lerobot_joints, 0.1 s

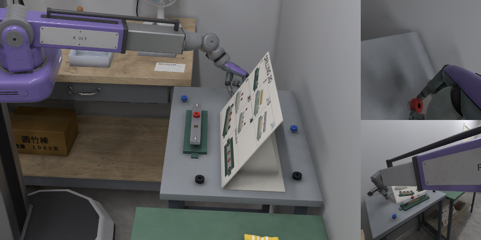R joints -9 80 185 -32 -47 12, 815 41 895, 3 -41 -91, 100 6 0, 2, tips 15 32 122, 16 65 123, 7 32 73, -8 28 66, -17 30 57. Torso joints 696. Base. Camera 510 -1499 1844, 5 82 -57, 100 -5 1
{"j1.pos": -8.9, "j2.pos": 80.4, "j3.pos": 185.2, "j4.pos": -31.5, "j5.pos": -46.8, "j6.pos": 12.1, "grip.pos": 2, "thumb_x.pos": 15.2, "thumb_y.pos": 31.6, "thumb_z.pos": 121.7, "index_x.pos": 15.8, "index_y.pos": 65.1, "index_z.pos": 122.6, "middle_x.pos": 6.7, "middle_y.pos": 31.7, "middle_z.pos": 73.0, "ring_x.pos": -8.2, "ring_y.pos": 28.0, "ring_z.pos": 66.4, "little_x.pos": -16.9, "little_y.pos": 30.3, "little_z.pos": 57.3, "t1.pos": 696.2, "forward.pos": 0.0, "left.pos": 0.0, "turn_left.pos": 0.0}

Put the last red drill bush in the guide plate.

{"j1.pos": -9.3, "j2.pos": 81.9, "j3.pos": 142.7, "j4.pos": -32.4, "j5.pos": -49.6, "j6.pos": 14.0, "grip.pos": 0, "thumb_x.pos": 17.3, "thumb_y.pos": 49.3, "thumb_z.pos": 115.5, "index_x.pos": 18.4, "index_y.pos": 46.7, "index_z.pos": 117.7, "middle_x.pos": 6.6, "middle_y.pos": 31.7, "middle_z.pos": 71.8, "ring_x.pos": -8.3, "ring_y.pos": 28.1, "ring_z.pos": 64.5, "little_x.pos": -16.8, "little_y.pos": 31.2, "little_z.pos": 57.3, "t1.pos": 696.2, "forward.pos": 0.0, "left.pos": 0.0, "turn_left.pos": 0.0}
